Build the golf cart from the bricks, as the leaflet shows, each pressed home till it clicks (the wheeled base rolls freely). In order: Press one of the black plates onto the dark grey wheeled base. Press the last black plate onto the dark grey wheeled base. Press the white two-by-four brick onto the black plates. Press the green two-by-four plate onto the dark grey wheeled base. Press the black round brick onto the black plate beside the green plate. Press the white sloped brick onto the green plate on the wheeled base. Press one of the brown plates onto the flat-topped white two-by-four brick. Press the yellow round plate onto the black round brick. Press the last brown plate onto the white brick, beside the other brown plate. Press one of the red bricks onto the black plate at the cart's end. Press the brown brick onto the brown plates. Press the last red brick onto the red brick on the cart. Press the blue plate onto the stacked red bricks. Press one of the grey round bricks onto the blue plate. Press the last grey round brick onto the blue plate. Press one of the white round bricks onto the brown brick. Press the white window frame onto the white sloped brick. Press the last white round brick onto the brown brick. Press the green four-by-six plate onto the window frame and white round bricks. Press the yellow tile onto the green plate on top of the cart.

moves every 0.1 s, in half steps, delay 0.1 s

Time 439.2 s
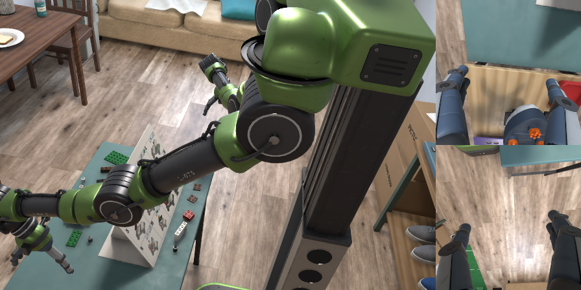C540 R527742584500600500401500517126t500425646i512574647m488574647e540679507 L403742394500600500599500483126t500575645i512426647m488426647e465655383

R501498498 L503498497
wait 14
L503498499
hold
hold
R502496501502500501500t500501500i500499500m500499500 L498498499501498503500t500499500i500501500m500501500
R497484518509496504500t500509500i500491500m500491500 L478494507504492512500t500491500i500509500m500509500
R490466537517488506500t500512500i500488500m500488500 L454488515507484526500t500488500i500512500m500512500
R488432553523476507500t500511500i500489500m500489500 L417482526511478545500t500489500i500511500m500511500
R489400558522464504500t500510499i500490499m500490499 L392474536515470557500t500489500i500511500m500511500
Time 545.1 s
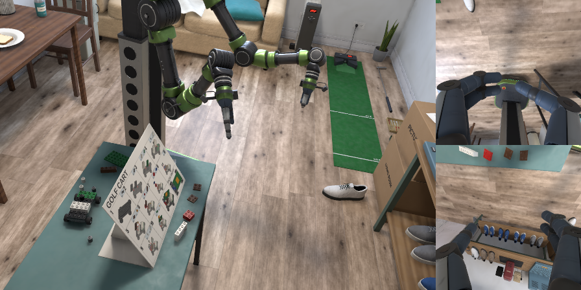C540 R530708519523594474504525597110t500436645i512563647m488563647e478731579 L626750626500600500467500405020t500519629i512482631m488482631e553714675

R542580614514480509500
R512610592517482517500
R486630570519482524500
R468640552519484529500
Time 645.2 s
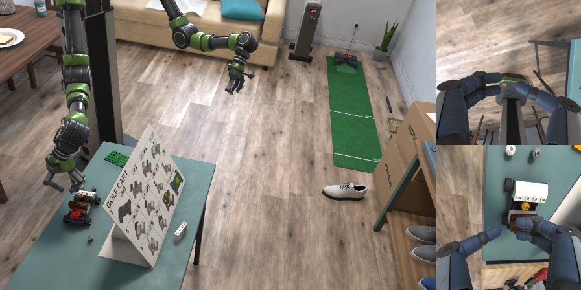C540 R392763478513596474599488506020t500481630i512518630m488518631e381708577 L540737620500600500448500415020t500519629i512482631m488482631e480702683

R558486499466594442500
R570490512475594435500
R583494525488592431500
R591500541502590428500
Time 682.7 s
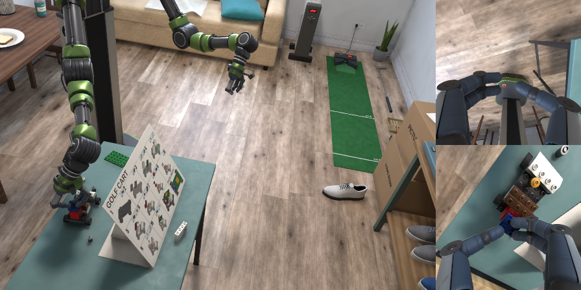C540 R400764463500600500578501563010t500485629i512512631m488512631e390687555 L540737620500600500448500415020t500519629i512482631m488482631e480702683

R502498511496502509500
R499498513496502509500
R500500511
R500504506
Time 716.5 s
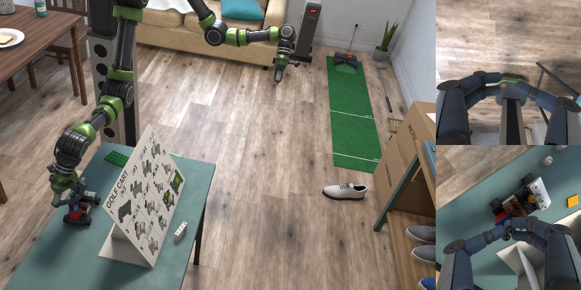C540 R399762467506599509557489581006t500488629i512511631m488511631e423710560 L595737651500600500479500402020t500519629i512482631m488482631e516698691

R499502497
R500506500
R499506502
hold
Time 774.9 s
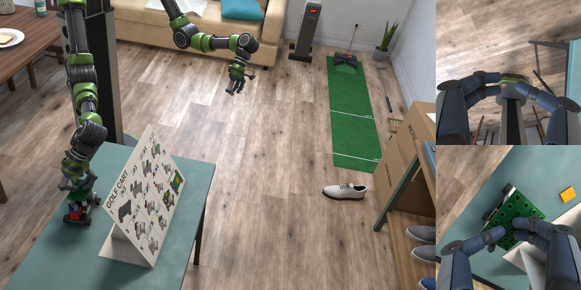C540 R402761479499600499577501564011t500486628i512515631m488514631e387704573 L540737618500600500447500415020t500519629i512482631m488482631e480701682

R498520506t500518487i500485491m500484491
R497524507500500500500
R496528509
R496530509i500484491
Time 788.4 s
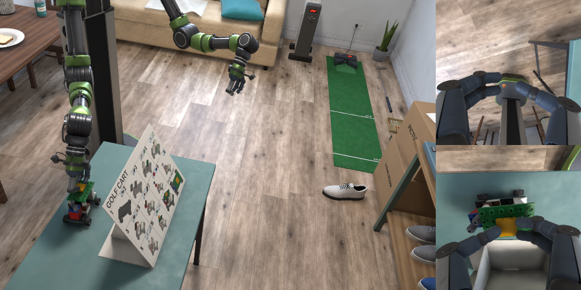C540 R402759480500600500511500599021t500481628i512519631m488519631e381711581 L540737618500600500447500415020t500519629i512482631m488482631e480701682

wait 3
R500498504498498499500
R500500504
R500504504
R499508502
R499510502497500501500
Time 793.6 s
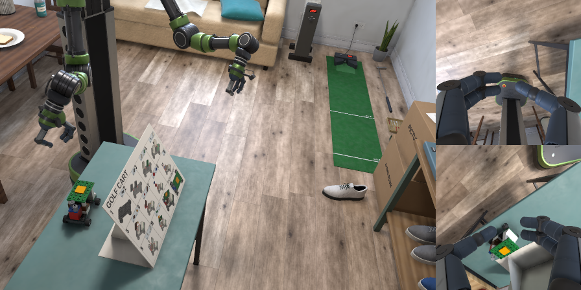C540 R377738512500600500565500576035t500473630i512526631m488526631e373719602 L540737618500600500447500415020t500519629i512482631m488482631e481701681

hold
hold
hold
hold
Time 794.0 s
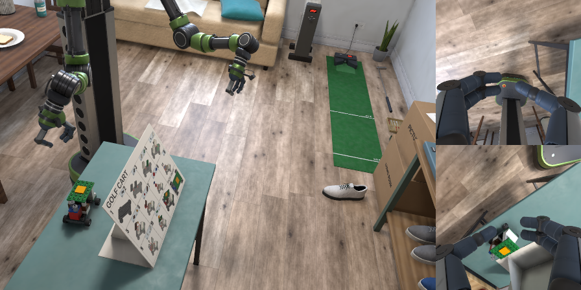C540 R377738512500600500565500576035t500473630i512526631m488526631e373719602 L540737618500600500447500415020t500519629i512482631m488482631e481701681

hold
hold
hold
hold
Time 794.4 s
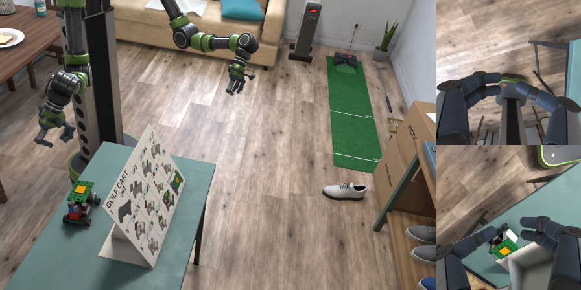C540 R377738512500600500565500576035t500473630i512526631m488526631e373719602 L540737618500600500447500415020t500519629i512482631m488482631e481701681

done
